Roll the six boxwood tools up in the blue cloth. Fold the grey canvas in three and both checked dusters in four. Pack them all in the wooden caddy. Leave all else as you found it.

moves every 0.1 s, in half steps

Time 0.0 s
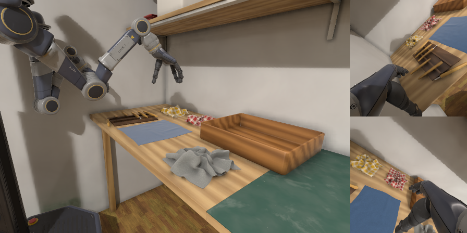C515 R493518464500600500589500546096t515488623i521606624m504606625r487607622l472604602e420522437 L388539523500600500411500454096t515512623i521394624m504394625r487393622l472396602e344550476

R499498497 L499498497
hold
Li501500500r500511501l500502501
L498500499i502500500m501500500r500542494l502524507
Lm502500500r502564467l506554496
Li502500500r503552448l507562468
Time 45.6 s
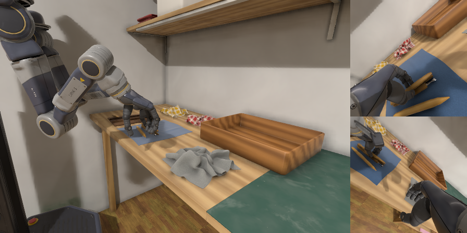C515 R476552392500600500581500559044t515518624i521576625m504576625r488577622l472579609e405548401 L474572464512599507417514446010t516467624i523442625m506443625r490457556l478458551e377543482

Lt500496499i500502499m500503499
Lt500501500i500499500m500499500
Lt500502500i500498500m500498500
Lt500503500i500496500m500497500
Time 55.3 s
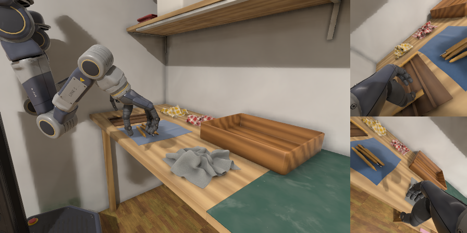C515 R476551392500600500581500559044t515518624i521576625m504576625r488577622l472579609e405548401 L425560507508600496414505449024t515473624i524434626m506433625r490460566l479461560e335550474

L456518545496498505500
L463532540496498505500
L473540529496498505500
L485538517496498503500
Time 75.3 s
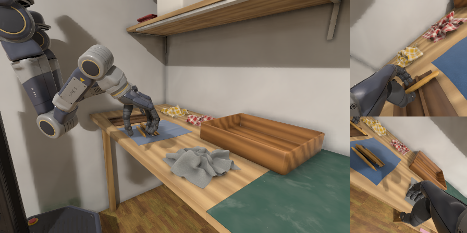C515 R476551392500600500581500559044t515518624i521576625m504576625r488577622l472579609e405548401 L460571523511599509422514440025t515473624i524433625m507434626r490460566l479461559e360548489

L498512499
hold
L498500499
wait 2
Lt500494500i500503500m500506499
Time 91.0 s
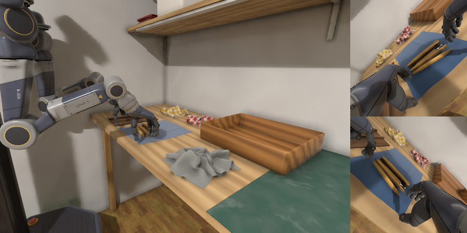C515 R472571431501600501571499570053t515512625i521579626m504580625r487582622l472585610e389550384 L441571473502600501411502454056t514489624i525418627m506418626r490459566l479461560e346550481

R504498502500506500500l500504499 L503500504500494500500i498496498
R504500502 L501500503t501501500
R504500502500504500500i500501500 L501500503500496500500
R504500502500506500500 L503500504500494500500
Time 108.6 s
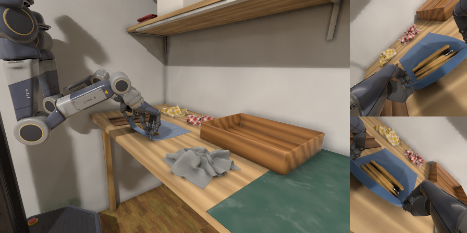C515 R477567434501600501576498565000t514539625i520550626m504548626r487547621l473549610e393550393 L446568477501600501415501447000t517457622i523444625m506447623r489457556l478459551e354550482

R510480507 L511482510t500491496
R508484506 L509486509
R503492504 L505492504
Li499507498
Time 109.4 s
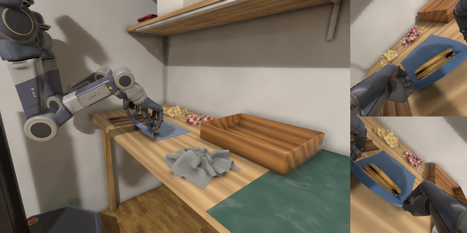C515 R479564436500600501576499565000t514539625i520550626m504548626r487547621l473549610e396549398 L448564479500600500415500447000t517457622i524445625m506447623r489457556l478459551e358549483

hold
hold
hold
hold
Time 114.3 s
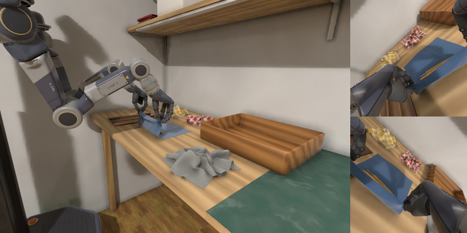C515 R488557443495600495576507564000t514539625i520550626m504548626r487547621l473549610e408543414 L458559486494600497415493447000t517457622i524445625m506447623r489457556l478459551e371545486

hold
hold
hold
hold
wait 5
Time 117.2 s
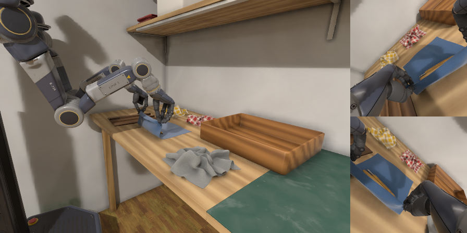C515 R489558443492600494576510564000t514539625i520550626m504548626r487547621l473549610e409543415 L458559486492600495415490447000t517457622i524445625m506447623r489457556l478459551e372545486

R517508515489500513500 L516508512491500514500
R519510516487500514500e534470536 L516508512489498517500
R520510514486500515500 L516508512489500517500
R517510515486500515500 L514510511489500517500
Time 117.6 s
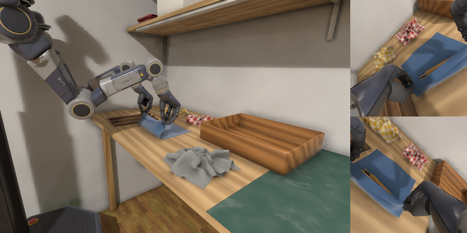C515 R493560446481597484574525563000t514540625i520551626m504548626r487547621l473549610e416537422 L462561489479597487418475449000t517457622i524445625m506447623r489457556l478459551e380541488

R514514511487500514500 L511514510489500517500
R511518510489500514500 L508516506488500516500
R509520509488500516500 L508520506488500516500
R509522509487500514500 L508520506490500515500
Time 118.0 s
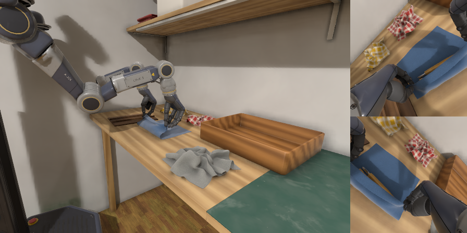C515 R496565448469592475570540559000t514540625i520551626m504549626r487547621l473549610e423531425 L464566490466592478422460451000t517457622i524445625m506447623r489457556l478459551e386537489

R508520506488500512500 L506518505491500514500
R506516505491500509500 L504514502493500510500
L502506501497500505500
hold
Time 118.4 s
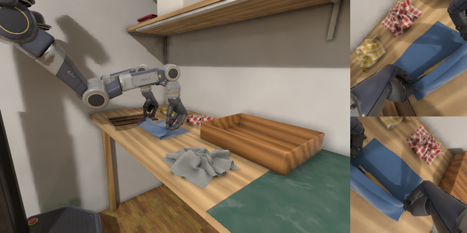C515 R497567449464588470568547557000t514540625i520551626m504549626r487547621l473549610e428528426 L465568491460588475425453453000t517457622i524445625m506447623r489457556l478459551e390534490

hold
R497500501
hold
hold
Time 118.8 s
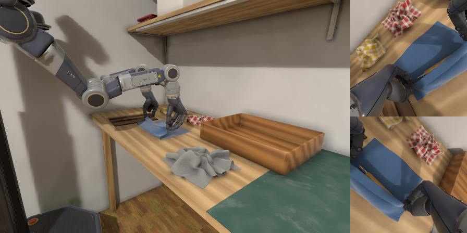C515 R497568449465589470568547557000t514540625i520551626m504549626r487547621l473549610e428528426 L465568491460588475425453453000t517457622i524445625m506447623r489457556l478459551e390534490

hold
hold
hold
hold
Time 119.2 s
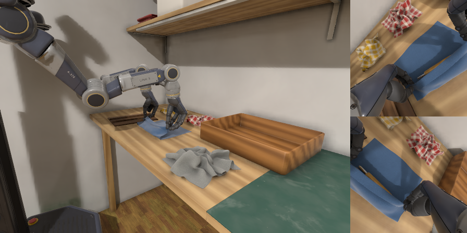C515 R497568449465589470568546557000t514540625i520551626m504549626r487547621l473549610e428528426 L465568491460588475425453453000t517457622i524445625m506447623r489457556l478459551e390534490

hold
hold
hold
R502500501 L503500504
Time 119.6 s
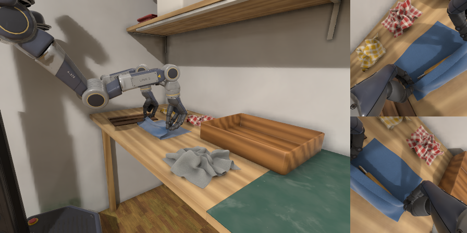C515 R497568449465589470568546557000t514540625i520551626m504549626r487547621l473549610e428528426 L465568491460588475425453453000t517457622i524445625m506447623r489457556l478459551e390534490

R505502503 L507502508
R508502506 L511502510
R510504507 L511504510
R510504507500500500500 L509504509
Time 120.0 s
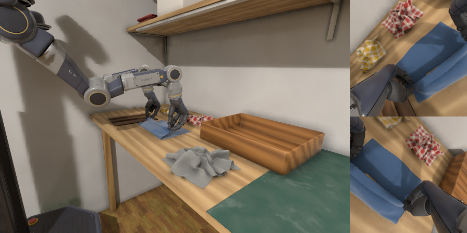C515 R499569451464588470568547557000t514540625i520551626m504549626r487547621l473549610e429526427 L467569493460588475425453453000t517457622i524445625m506447623r489457556l478459551e392532491

R509504504 L509504509
R505506503 L505506507
R504510502 L502510505
R501512503 L503512504
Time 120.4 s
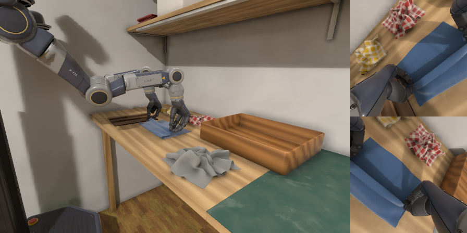C515 R501571451464588470567547557000t514540625i520551626m504549626r487547621l473549610e431525427 L469571494460588475425453453000t517457622i524445625m506447623r489457556l478459551e393531491

R500512500 L501514503
R500512500 L501512503
R500510500 L499510502
L500504500
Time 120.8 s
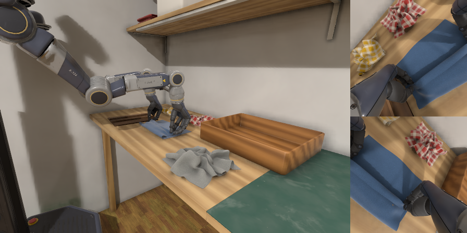C515 R501574452464588470568547557000t514540625i520551626m504549626r487547621l473549610e431526426 L469574495460588475425453453000t517457622i524445625m506447623r489457556l478459551e393531491

R498500499
hold
hold
hold
Rt503519493i500490496m501495497r500501500l499501500 Lt500492498i499506498m500503499r500500501
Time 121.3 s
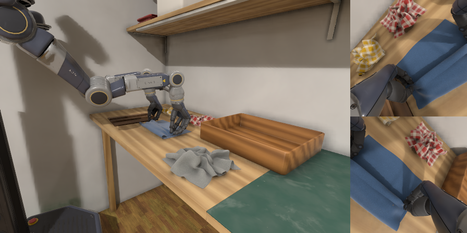C515 R501574452464588470568547557000t514540625i520551626m504549626r487547621l473549610e431526426 L470574495460588475425453453000t517457622i524445625m506447623r489457556l478459551e393531491

Rt502509496i501500499m500502498r500506501l499505500 Lt499499500i499501499m500498500r500501502l501501503
R500498500t501496498i501505499m500511500r499514501l498513500 L497498501t499508502i500495500m501492501r501502506
Rt500491499i500513500m500511500r500511500l499516501 Lt498512502i500492500m501491501r501503506l500501505
R498496499t501490499i500512499m500513500r501507499l500510500 L498498499t499513502i501492501m500492502r500501507l500501503
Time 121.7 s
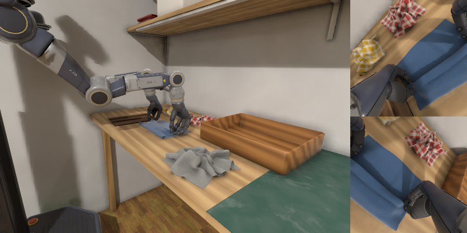C515 R501574452464588470568547557004t515537624i521555625m504557626r487558622l471560610e431525426 L469574495460588475425453453008t516463623i523441625m506440624r490460561l479460554e393531491

Rt500492501i500510500m500507500r501506499l501506499 Lt499507501i500496501m500496501
Rt500497501i500503500m500503500 Lr500499503l500500502
hold
Rt500501500 Lr500500501
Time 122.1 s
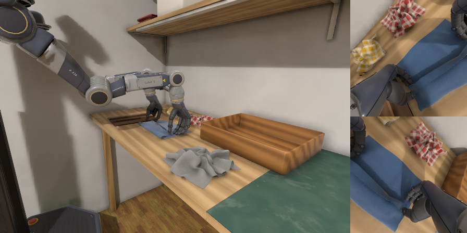C515 R501573452464588470568547557019t515530625i521564625m504563626r488564621l472565609e431526426 L469574495460588475425453453019t515470624i523437626m506436625r490459566l478460558e393531491

L499498502l500500502
R500496500 L499496502
Ll501500501
R500496500 L498494499l501501501
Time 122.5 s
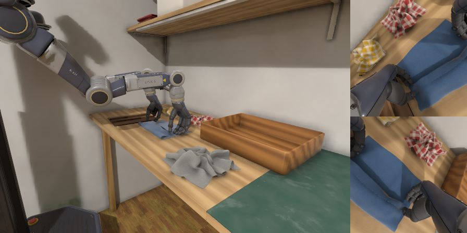C515 R502573452464588470568547557018t515530625i521563625m504563626r488564621l472566609e431525426 L470573495460588475425453453019t515470624i523437626m506436625r490460566l478460559e393531491

R498496499
R498496499 L500496500
hold
hold
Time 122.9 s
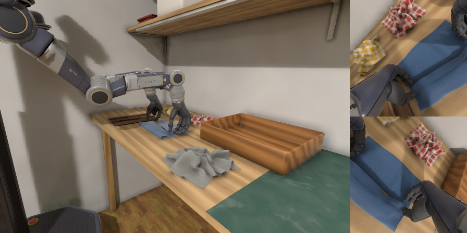C515 R502573452464588470568547557018t515530625i521563625m504563626r488564621l472566609e432525426 L470573495460588475425453453019t515470624i523437626m506436625r490460566l479461560e393531492

hold
hold
R501482498504500497500t500493500i500507500m500507500r500507500l501508500 L496484503502500496500t500507500i500493500m500493500
R504468495506500492500t500484500i500515500m500514500r500511501l500515501 L495468506506500492500t500515500i500484500m500485500
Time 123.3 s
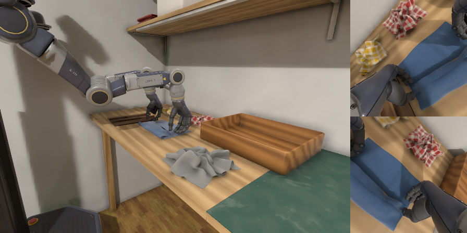C515 R502570452466590471568544558025t515527625i521567625m504567626r488568621l472570609e431525426 L470570496462589476424455453025t515473625i523433626m506433625r490460566l479461560e393531492

R504462491510500489500i500515500m500514500r500512501l500514500 L492462507508500488500m500486500
R502462487511500487500m500510500r500510500 L489464508509500486500m500491500
R500468482512500484500l500503500 L485468508510500485500
R496474476515500483500 L479474507511500483500
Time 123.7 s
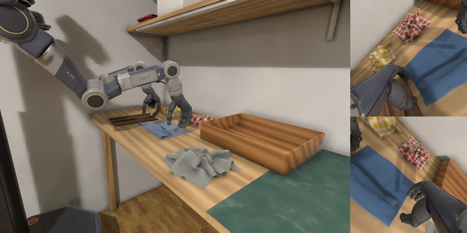C515 R503563449476595479573531561050t515515625i521579625m504579626r488580621l472581609e428529425 L468563498473595483420468450049t515485624i523421626m506421625r490460566l479461560e389534492

R490476466518500482500 L470476507511500481500
R484476459519500478500 L463478507511500481500
R482480454520500477500 L460480505511500481500
R483482452519500478500e458534473 L457480501513500482500
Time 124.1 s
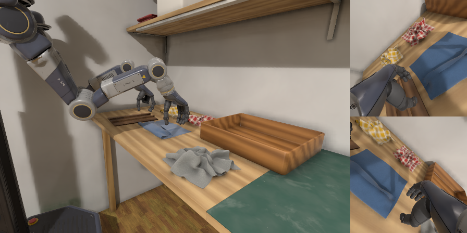C515 R501559440493600494576509564050t515515625i521580625m504580626r487580621l472582610e419537419 L461559500487599492416485448049t515485624i523421626m506421625r490460566l479461560e378541491

R482484454517500479500 L459482502513500482500
R482486460516500481500 L463486502511500483500
R485488466514500485500 L468490502508500488500
R490492475510500489500 L477492502506500492500
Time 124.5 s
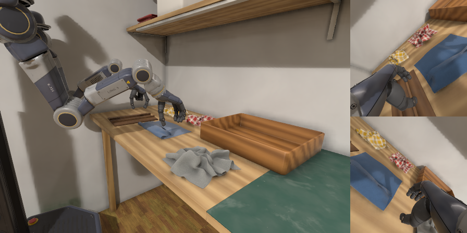C515 R499556433506600505576493565050t515515625i521580625m504580626r487580621l472582610e411543413 L454556500498600498415497447049t515485624i523421626m506421625r490460566l479461560e367546488

R495496487 L488496501503500495500
R497498496501500498500 L496498500
hold
hold
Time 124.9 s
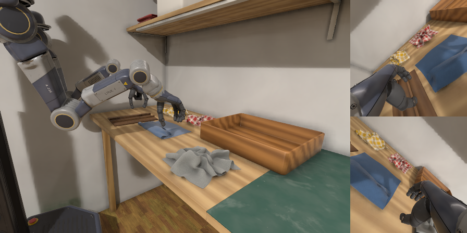C515 R498556432508599507576489564050t515515625i521580625m504580626r487580621l472582610e409544411 L453556501500600500415500447049t515485624i523421626m506421625r490460566l479461560e365547487

R481500515499502502500t500496500i500503500m500503500r500503500l501504500 L491500505
R463504531499504502500t500488500i500511500m500512500r500512500l501509499 L486500511
R449506542498504504500t500487500i500512500m500512500r500512500l501509498 L481498517
R442504550498504504500r500509500 L477498520
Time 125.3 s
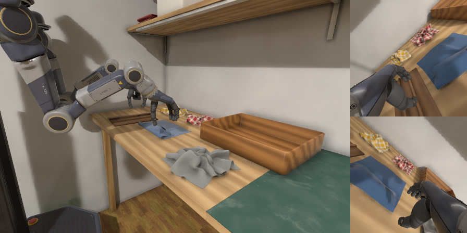C515 R492556438507600506577491563069t515505625i521589625m504589626r487590622l473590609e404546408 L451556503500600500415500447049t515485624i523421626m506421625r490460566l479461560e363548487

R440506555496504503500l500503499 L478500523
R440508555496504505500l500501500 L481500520
R442510552497506505500 L484498514
R444514551497506505500l500501500 L488498510
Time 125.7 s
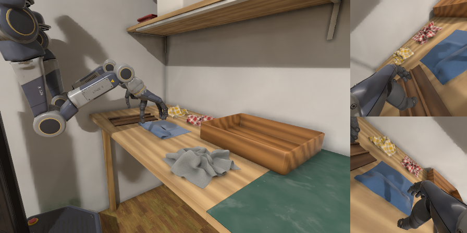C515 R477559451504600503580496559076t515501625i521592625m504592626r487593622l473592608e397548404 L446556508500600500415500447049t515485624i523421626m506421625r490460566l479461560e360548487

R449520551497504505500 L494500504
R452526548497504505500l500502499
R458530540498504504500l500501500
R470530530499504502500
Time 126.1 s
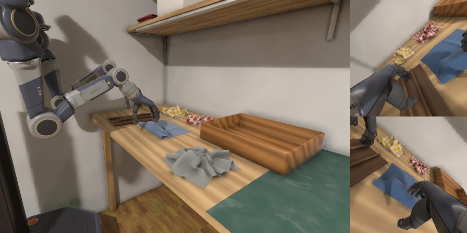C515 R468565461501600501582499557076t515501625i521592625m504592626r487593622l473593608e394549401 L446556508500600500415500447049t515485624i523421626m506421625r490460566l479461560e360548487

R485524517499502502500 L498498499
R498518508
R508510506e497498514
R512504508
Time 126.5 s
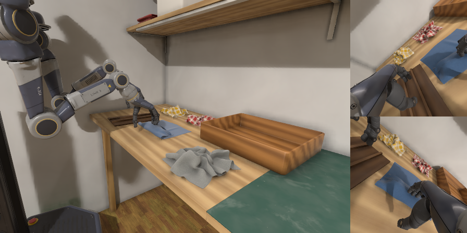C515 R468568463500600500583500556076t515501625i521592625m504592626r487593622l473594607e393549401 L446556508500600500415500447049t515485624i523421626m506421625r490460566l479461560e360548487

R513504511
R515504510
R517508511
R520510514
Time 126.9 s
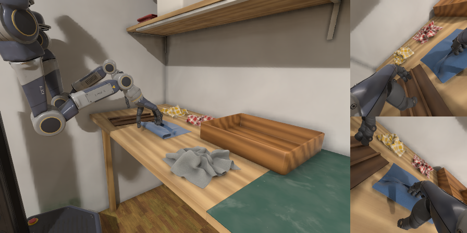C515 R471570466500600500583500556076t515501625i521592625m504592626r487593622l473594607e394548405 L446556508500600500415500447049t515485624i523421626m506421625r490460566l479461560e360549487

R520512514
R518512513m500501500
R514514509
R509514504
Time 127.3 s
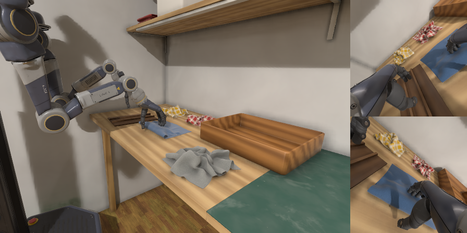C515 R475572469501600501583499556075t515501625i521592625m504591625r487593622l473594607e396547409 L446556508500600500415500447049t515485624i523421626m506421625r490460566l479461560e360548487

R504516502
R502518501m500502500
hold
Rm500504501
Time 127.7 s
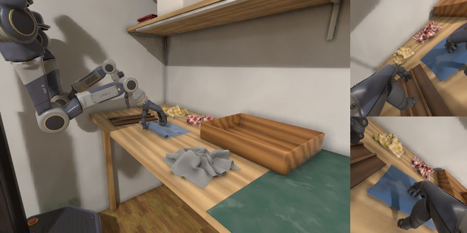C515 R476572470502600502583497556075t515501625i521592625m504590624r487593622l473594607e396547409 L446556508500600500415500447049t515485624i523421626m506421625r490460566l479461560e360548487

hold
Rm500505501
hold
Rm500506502
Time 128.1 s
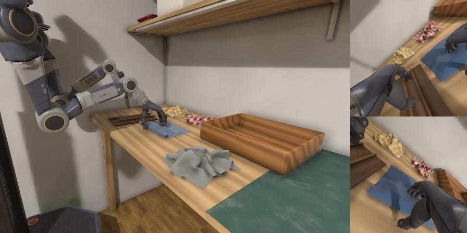C515 R476572470502600502583497556075t515501625i521592625m504590624r487593622l473594607e396547409 L446556508500600500415500447049t515485624i523421626m506421625r490460566l479461560e360548487

hold
Ri500501501m501506502
Rm501507502
Rm500503500
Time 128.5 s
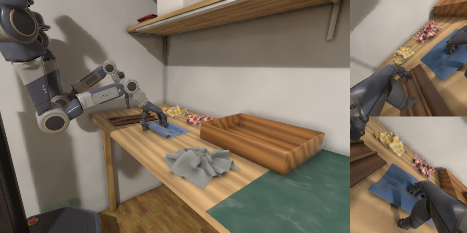C515 R476574470501600501583499556080t515501625i521594626m505597627r487593622l473594607e396547409 L446556508500600499415500447049t515485624i523421626m506421625r490460566l479461560e360549487

Ri500499500m500499499
Ri500498500m500497499
Rm500496499
hold
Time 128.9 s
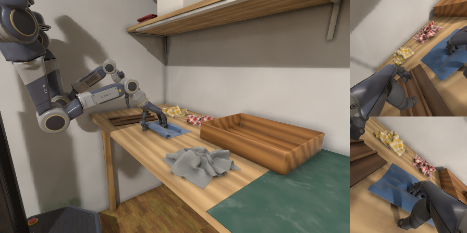C515 R476574469500600500583500556078t515501625i521593626m504595625r487593622l473594607e396547409 L446556508500600500415500447049t515485624i523421626m506421625r490460566l479461560e360549487

Ri500498500m499497500
Ri500499499
hold
Rm500498500
